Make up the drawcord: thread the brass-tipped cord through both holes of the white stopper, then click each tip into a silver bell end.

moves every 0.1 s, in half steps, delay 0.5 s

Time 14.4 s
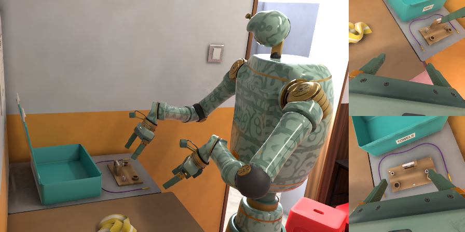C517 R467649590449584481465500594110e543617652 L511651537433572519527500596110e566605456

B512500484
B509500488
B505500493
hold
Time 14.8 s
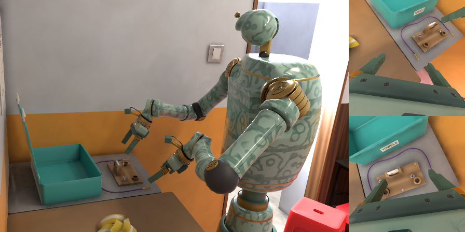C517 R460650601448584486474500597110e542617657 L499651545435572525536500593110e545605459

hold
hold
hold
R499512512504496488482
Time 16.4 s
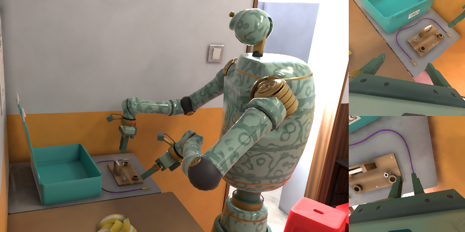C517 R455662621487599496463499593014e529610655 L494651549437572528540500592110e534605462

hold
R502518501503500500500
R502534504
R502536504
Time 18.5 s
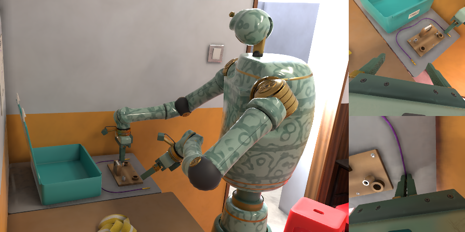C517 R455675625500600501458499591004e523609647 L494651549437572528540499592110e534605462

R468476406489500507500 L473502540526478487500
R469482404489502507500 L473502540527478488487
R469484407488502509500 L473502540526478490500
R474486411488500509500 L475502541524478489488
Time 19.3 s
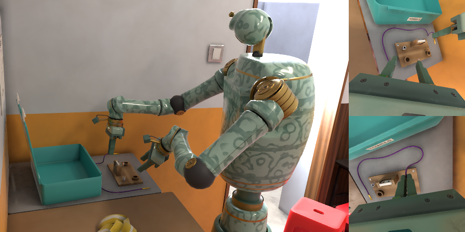C517 R444658599490599486460509591004e517606638 L482653566440572534506462592051e533612476

R507514491 L475504539524476489500
R504506498 L473508537524480489500
L468518534515488494500
L466528530
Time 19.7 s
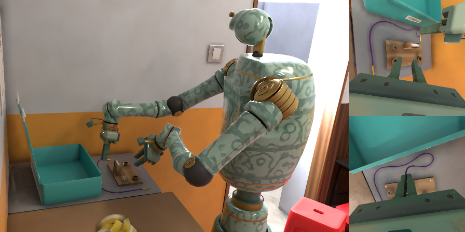C517 R441659585488597481459512590004e513604627 L477653575441571537487446583027e532615485

L473528522500498500500
L480522515
L491510505
L497502500
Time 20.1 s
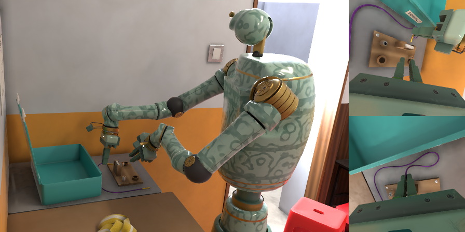C517 R442662583489598481459513590004e513605625 L470655583441570540469434569014e533617495

hold
hold
hold
hold
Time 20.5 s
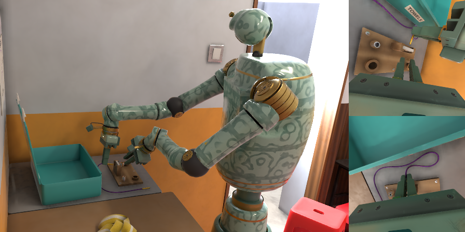C517 R442662583489598481459513590004e513605625 L465661588440570540468434568014e532615502

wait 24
R504500501502498497500 L499502502
R510500503505496491500 L498504503
R513500506504496488500 L496504505
R513502506504496488500 L495504503
R513502506506496489500 L495506503502502501500
R515502504506498489500 L495506503
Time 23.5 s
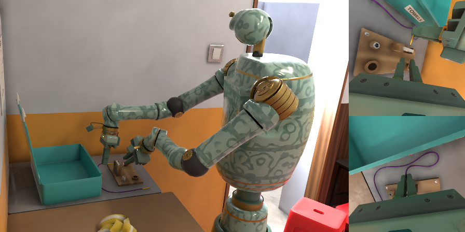C517 R442662583489598481459513590004e513605625 L465661588440570540468434568014e531615502

R513502506505500491500 L495506503
R513502506 L495504503
R512500507502500497500 L495504503
R511500506 L496504505
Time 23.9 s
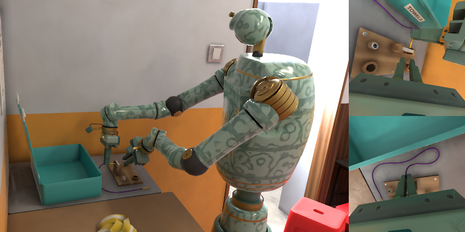C517 R444663584497599484458513590004e512603623 L464662588440570540468434568014e531615504

R512500504 L496506505
R512500504 L495506503499500502500
R512498504 L495504503
L495504503
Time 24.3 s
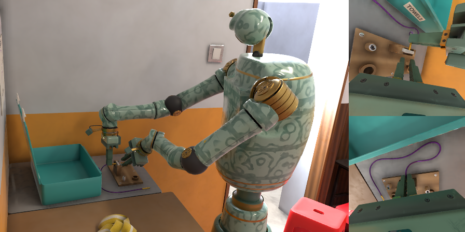C517 R447663585503599487458513590004e512602622 L462663589440569541469433568014e531614505

L495504503
hold
hold
hold
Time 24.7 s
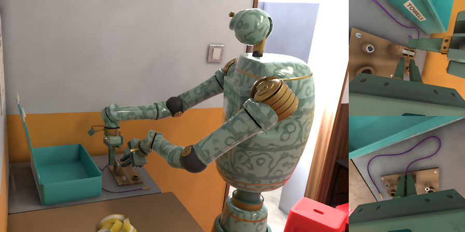C517 R450664586504599488458512590004e513604624 L461665590440569541469433568014e530614507

hold
L500500500500500500486
hold
hold
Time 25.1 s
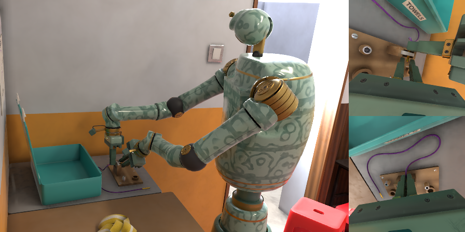C517 R450663586504599488458512590004e513605625 L460665591440569540469433568014e530613508

hold
hold
hold
R500500500500498500510
hold
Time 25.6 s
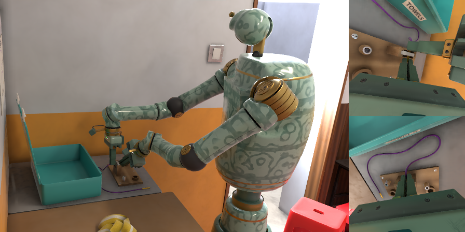C517 R450663586504599488458512590004e513605625 L460666591440569540469433568004e530613508

hold
hold
R502494501 L504498501
R502478501 L515498507
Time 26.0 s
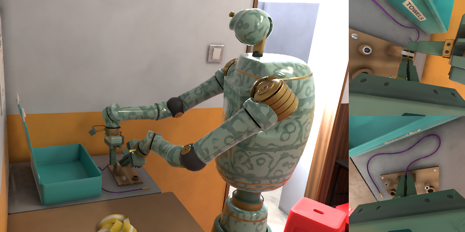C517 R450663586504599488458512590004e513605625 L460666591440569540469433568004e530613508

R503462500498502499500 L528498512
R509448505 L537498514
R515448510498506496500 L536498513500502503500
R521462512494514488500 L528498507497510508500
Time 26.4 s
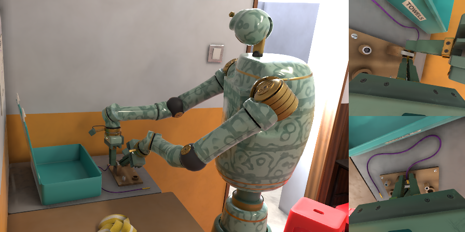C517 R450663586504599488457512590014e513605625 L460666591440569540469433568004e530613508

R527478514491522480503 L522498502491518511500
R532488518489526479500 L517498498488524516500
R538490520487528477500 L515498494486528517500
R539490521487526477500 L515498494486530517500
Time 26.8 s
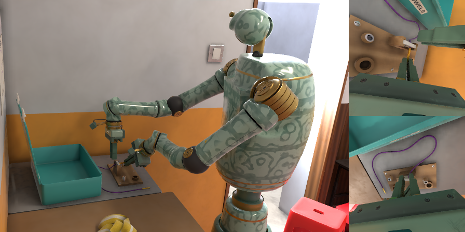C517 R451655587504599487458513590014e513604627 L466665593440569541470433568004e532616508

R538490520487526477500 L513496493486530517500
R536492519490526477500 L515496494488528516500
R535494517489526479500 L515498494489528517500
R534506509491520483500 L515498494488528519500
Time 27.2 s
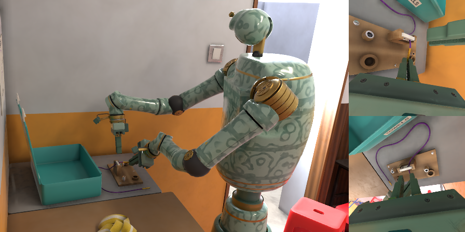C517 R457651590514597479476524594017e514604633 L470665593439566545486436576004e533617505

R530518501493514487500 L515496494486528517500
R521524493496508492500 L515498491486528517500
R512522491 L513498493488526516500
R506514492 L511498493491520511500
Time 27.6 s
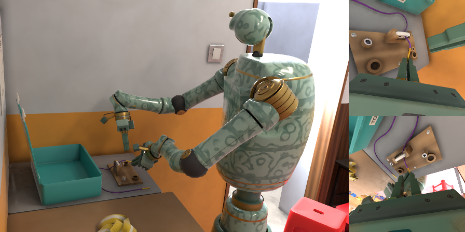C517 R465649594523592467499534594017e518606641 L473664592441563551511443582004e530614499

L510498497494514508500
L506500499496508505500
hold
hold
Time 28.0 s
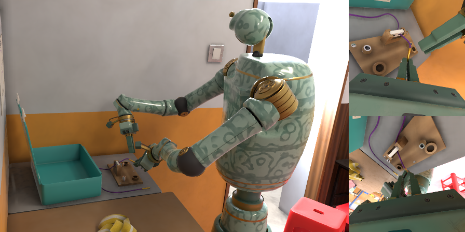C517 R470653594527588461511538592017e522609645 L476664590444560557535454582004e527611493

R502500501
R505508497500500503500
R508516493501502506500
R509520489
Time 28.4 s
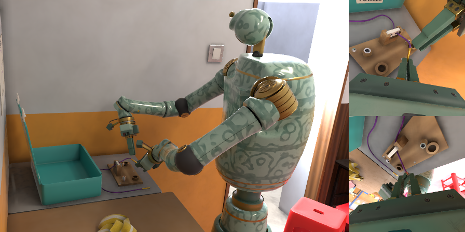C517 R471654593527588461510538592017e522610644 L478664590447560560545460580004e526609491

R507518491502500504500
R505510497500500503500
R504502498 L500498500
hold
R500500500500500500483
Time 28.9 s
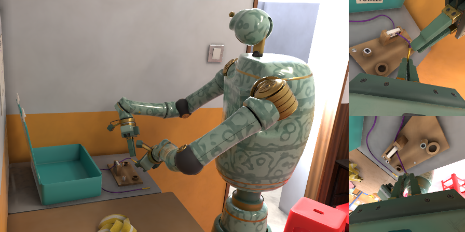C517 R472656593525589461510538592017e524611644 L478664590447560560544460580004e525608491

hold
hold
hold
hold
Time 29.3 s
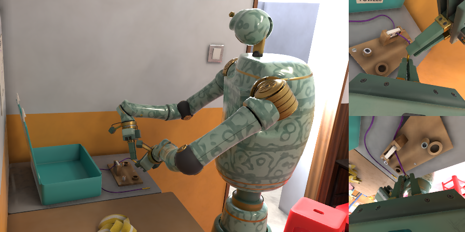C517 R473658592524589461510538592017e525613644 L478664590447560560544460580004e525608491

hold
L501500498500500500510
hold
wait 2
L507492495
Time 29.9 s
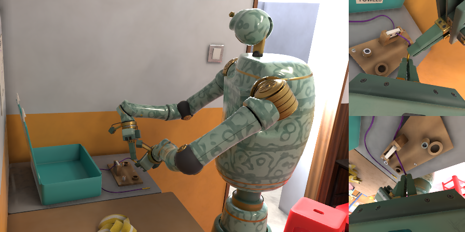C517 R473658592524589461510538592004e525613644 L478664590447560560544460580004e525608491

L515484484497500500500
R499498502502498507500e507508498 L524474470493500502500
R495496503504496518500 L533468455490500503500
R492498507505494527500 L536472439486498502500
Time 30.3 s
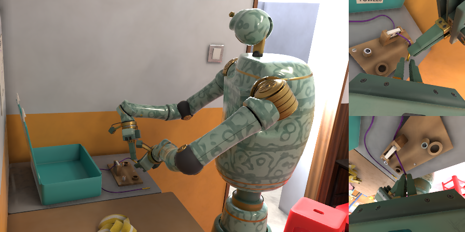C517 R473658592524589461510538592004e525613644 L478664590447560560544460580014e525608491

R490498510505492532500 L532484424482498504500
R489498511506492535500 L530496414479498504500
R487498513506492535500 L528504410479498504500
R489498511506492535500 L528506410480498502500
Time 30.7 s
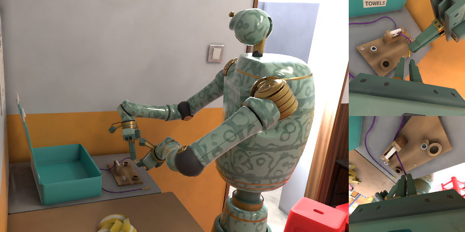C517 R472658592521590462508537593004e526613644 L481660585446561558545463581014e525607487

R489500511507492536500 L528506410480500502500
R489500511507492536500 L526504409479500504500
R490500513506492535500 L525504410479498504500
R490500513504492537500 L523504419480498502500
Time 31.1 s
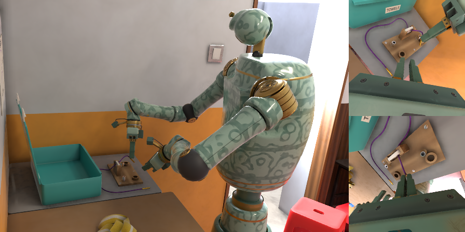C517 R470658594501594466494534594004e531617647 L488657568444567549544475586014e527604473

R486504514504492537500 L521504432485498503500
R484506518506490535500 L514504450489498501500
R482506519507492536500 L510502467492500501500
R481506521507492536500e543510511 L504500482
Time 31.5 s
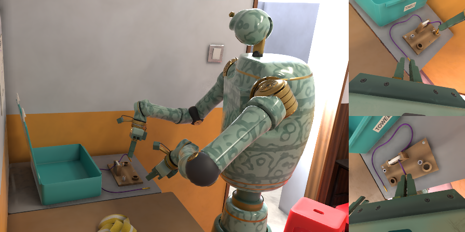C517 R467658596478593470480525595004e539620650 L494658549442572538544488589014e532601460

R481508518504492537500
R484508518505492532500 L501500498
R486506514505494527500
R493504509502496517500
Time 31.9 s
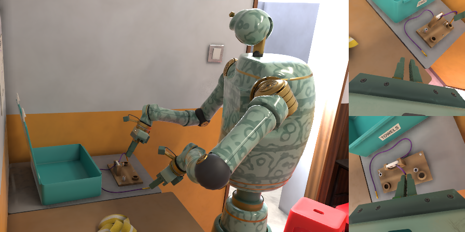C517 R464658600457586472468515593004e547622654 L498659536441574530543498590014e537598451

hold
R500500500500500503500
hold
hold
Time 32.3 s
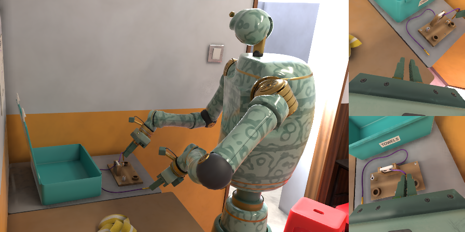C517 R460660603439574472460502592004e555624656 L498659534440575530544499590014e538597450

R502504497498500503500
R502510494497500508500
R502514497
R503514500499500504500
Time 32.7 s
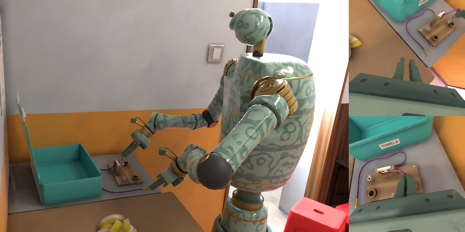C517 R459660604435570471459499591004e557624657 L498659534440575530544499590014e538597450

R500514500
R500512500
hold
R500506500
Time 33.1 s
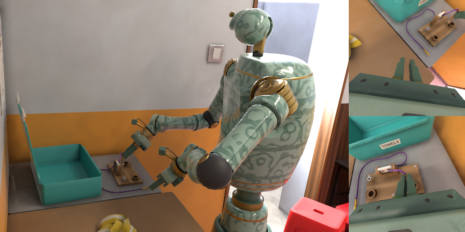C517 R459662603433568470459499591004e559625657 L498659535440575530544499590014e538597450

R500504500
hold
hold
R500492500
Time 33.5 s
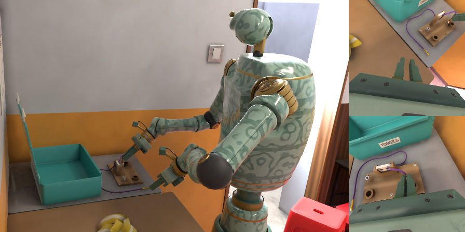C517 R460664603432566470459498591004e560625656 L498659535440575530544499590014e538597450

R500480500
R500472500
R505476504
R512484514
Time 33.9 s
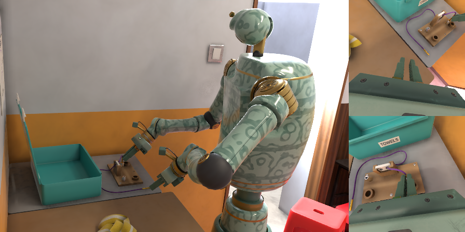C517 R460665603432567470459498591004e560626656 L498659535440575530544499590014e538597450

R519494525
R518504522
R513510516
hold
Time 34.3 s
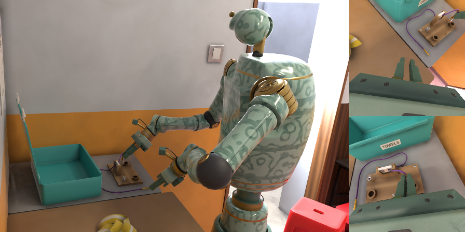C517 R460661603432567470459498591004e559625657 L498659535440575530544499590014e538597450

hold
hold
R502506501
R502514501
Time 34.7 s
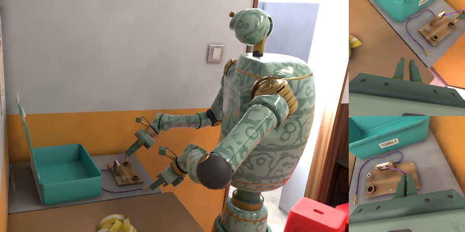C517 R463660608432567470459499591004e562623661 L498659535440575530544499590014e538597450

R500516500
R500514500
hold
R502502501
hold
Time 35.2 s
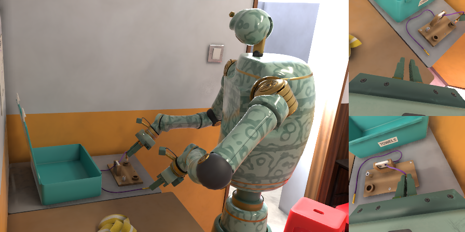C517 R463661608432567470459499591004e563623661 L498659534440575530544499590014e538597450

hold
R500500500500502500510
hold
hold
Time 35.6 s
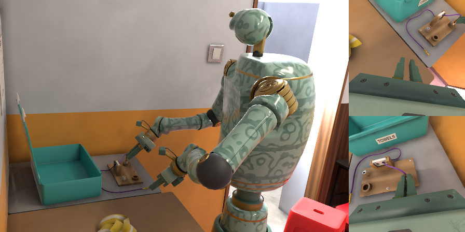C517 R463664608432567470459498591004e564624661 L498659535440575530544499590014e538597450

hold
hold
hold
R513486506
R527472508501498498500
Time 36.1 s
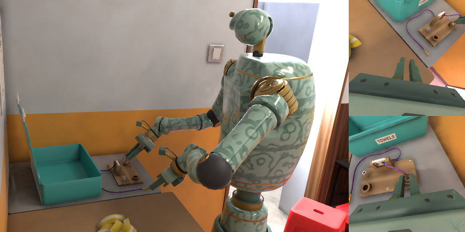C517 R463664608432567471459499591014e564624660 L498659535440575530544499590014e538597450

R538462497502498494500
R539460477504500488500
R534466448509500479500
R527472424513500474500
R524476412514500470500
R524482412514500470500
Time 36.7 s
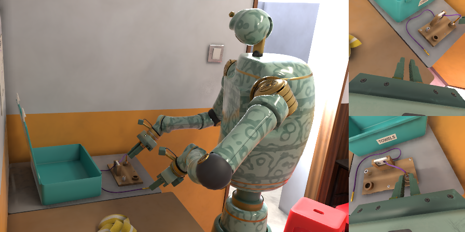C517 R466662609432567471459498591014e566623663 L498659535440575530544499590014e538597450

R522494418514500470500
R521506422515500468500
R520518429513500467500
R519526434513500467500
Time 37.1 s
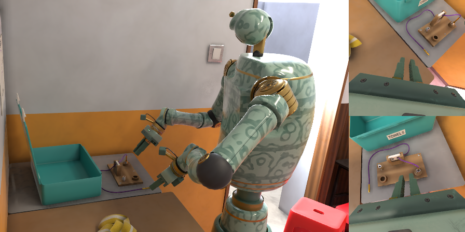C517 R473655599442577475459499591014e562625657 L498659535440575530544499590014e538597450

R520532436515500468500
R520534436515498468500
R520534439514500470500
R517530447511500473500
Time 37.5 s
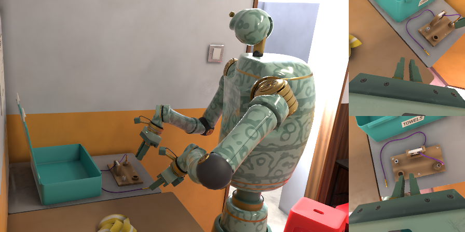C517 R478654582460590483459499591014e549629638 L498659535440575530544499590014e538597450

R513522462508500481500
R509512476506500487500
R504504488
hold
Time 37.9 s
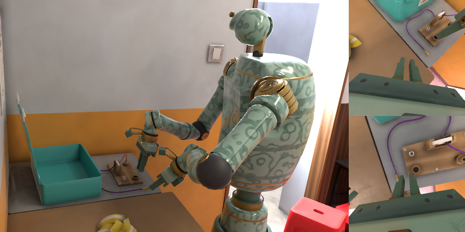C517 R482661568483598493459499591014e542629619 L498659535440575530544499590014e538597450

hold
R502500501
hold
hold
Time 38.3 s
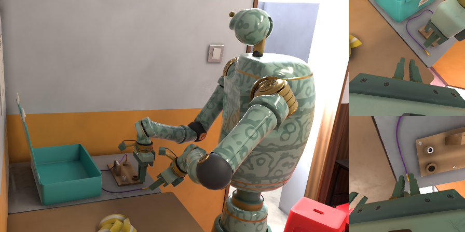C517 R484666560499600500459499591014e538625607 L498659534440575530544499590014e538597450

R500516503
R499532504
R499534504500498500500
R499530502
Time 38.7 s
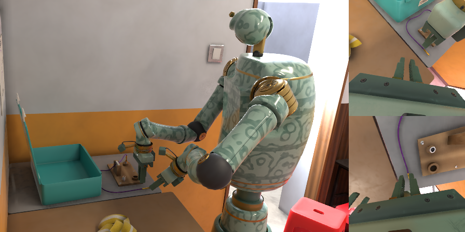C517 R485666559500600501459499591014e538625606 L498659534440575530544499590014e538597450

R500526500
R500520500
R502510501
R502504501
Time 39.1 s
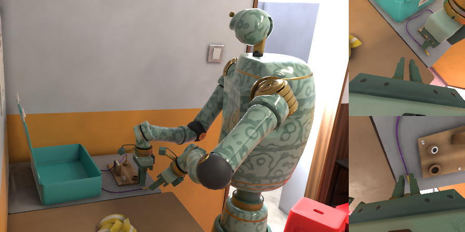C517 R484670560500600501459499591014e538625607 L498659534440575530544499590014e538597450

hold
R500500500500500500486
hold
hold
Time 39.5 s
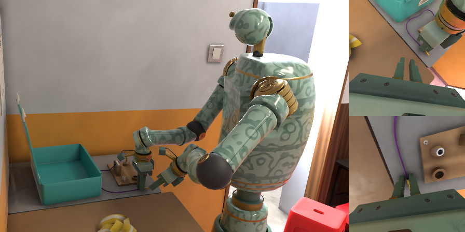C517 R484676560500600501458499591014e537625609 L498659534440575530544499590014e538597450

hold
hold
hold
hold
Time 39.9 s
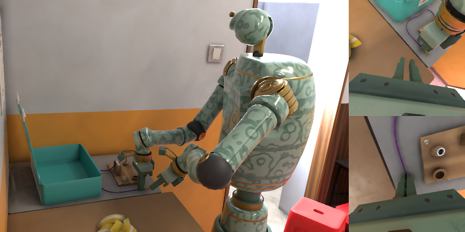C517 R484676560499600501458499591004e538625609 L498659534440575530544499590014e538597450

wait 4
R494480501496500502500 L493498515507492495500
R487458500495500503500 L482496532513484493500
R473438502491502505500 L475494544520480491500
R459430506488502506500 L473492550524478489500
R438442520487500507500 L471492553526476490500
R420462531488500509500 L469492555526474490500
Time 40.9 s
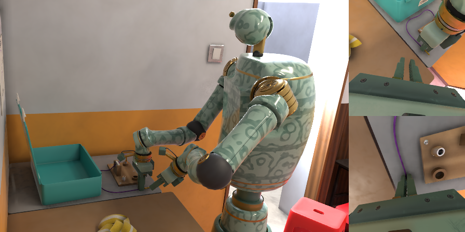C517 R484675560499600500458499591004e538625609 L498659535440575530543499590014e538597450

R409476538488502509500 L469494555524474489500e482518545
R408482539488502509500 L471494553524476489500e482516545
R409482538488500509500 L471492553526476490500
R415486537489500507500 L472492552527476488500
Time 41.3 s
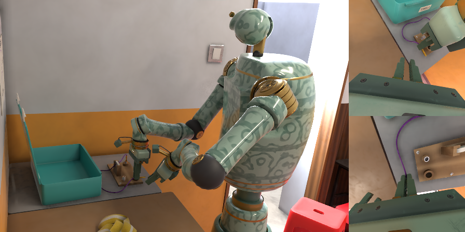C517 R477662561495600493459505591004e536624609 L493658544442574532528481594014e535600456

R431498535493500505500 L472492552526476490500
R453512534496502502500 L471492553524476489500
R473522527 L471490553524476489500
R489526520501500498500 L471492553526476490500
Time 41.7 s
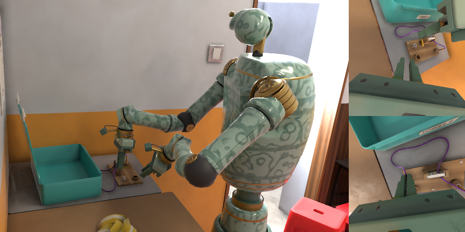C517 R458658569490598485459510591004e526618614 L486657556441573535508463592014e532605466

R497518510 L470496550526476490500
R500506503 L470500548523478490500
L468512541515484494500
L466524534507492498500
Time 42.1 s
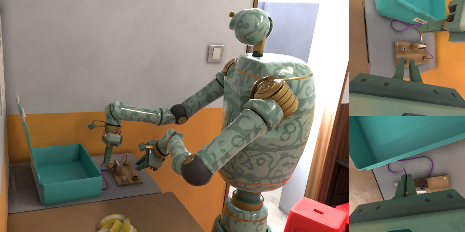C517 R445658576488597480459514590004e518610617 L479655568441572537487446583014e530609476

L470526525
L478522515
L489512507
hold
